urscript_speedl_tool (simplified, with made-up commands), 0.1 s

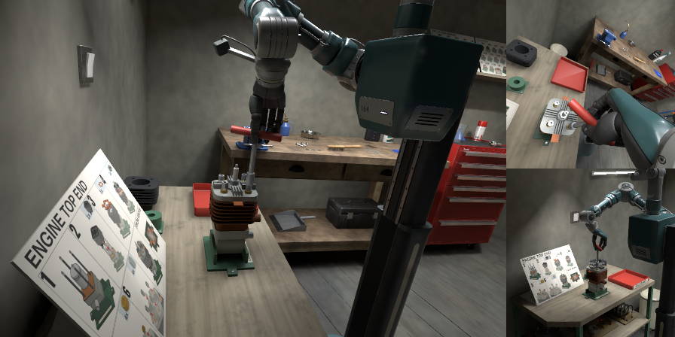R 20 133 655, -4 99 -11, 10 11 99, 4, tips 16 34 124, 22 54 126, 4 53 124, -13 49 122, -27 51 110. Base. Camera 1265, 4 30 95, 99 -12 0

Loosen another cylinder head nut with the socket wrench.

speedl(in_tool([-0.001, -0.002, 0.013, 0.00, 0.00, 0.00]), a=5)
rq_move(255)
set_thumb([0.000, 0.000, 0.000])
set_index([0.000, 0.000, 0.000])
set_middle([-0.001, -0.011, -0.012])
set_ring([0.000, 0.000, 0.000])
set_little([0.009, -0.008, -0.001])
set_base([0.000, 0.000, 0.00])
